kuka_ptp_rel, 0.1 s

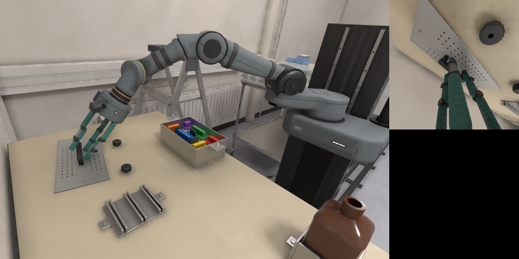R joints 44 -11 64 57 21 31 39, 766 -410 30, 60 -12 -79, -77 16 -61, 44. Torso joints 656. Base. Camera 876 233 409, -60 -66 -45, -76 64 7

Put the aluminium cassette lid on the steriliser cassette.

PTP_REL {A1 -0.04, A2 0.03, A3 0.11, A4 -0.12, A5 -0.03, A6 0.01, A7 0.03}
